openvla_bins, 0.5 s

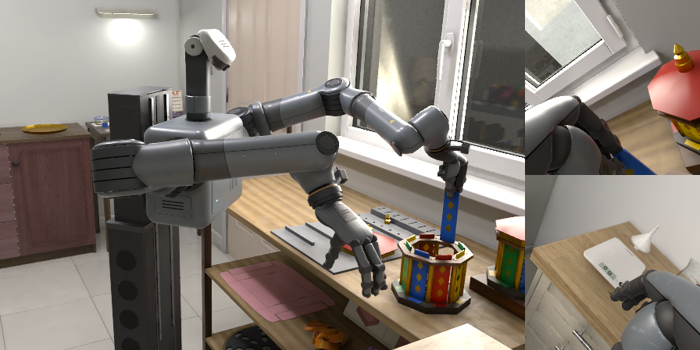R 166 182 995, -2 96 27, 66 21 -72, 96, tips 17 -13 122, 29 106 123, 6 107 125, -18 107 121. L 482 44 1365, 4 95 32, -71 25 -66, 0, tips 16 -39 123, 24 -54 125, 6 -54 124, -13 -42 57. Base. Camera 665, 2 -96 -27

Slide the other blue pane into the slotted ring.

128 128 128 128 128 128 255 128 128 128 128 128 128 128 128 128 128 128 128 127 140 131 128 128 128 1 128 128 128 128 128 128 128 128 128 128 128 128 128 128 128
